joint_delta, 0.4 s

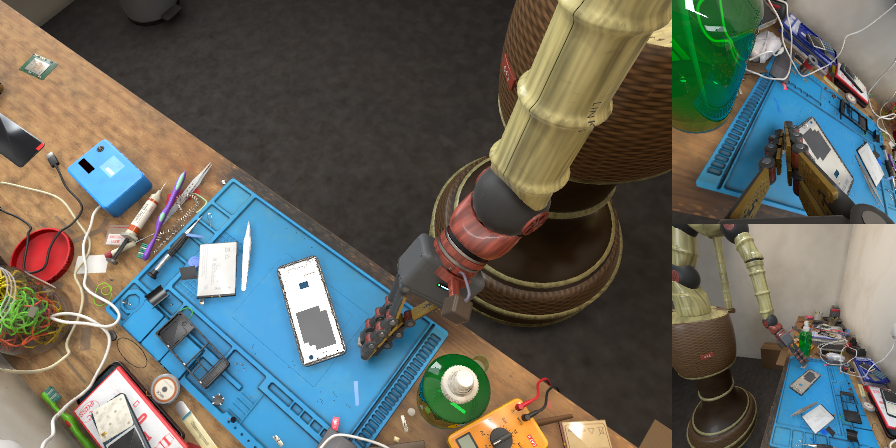R joints -48 18 70 80 -156 35 -53, 489 418 792, 63 36 -69, 78 -36 52, 2. Torso joints 266. Camera 487 560 1475, 5 -44 -90, -99 10 -10

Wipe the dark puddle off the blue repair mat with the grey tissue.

R517494506503476501509503
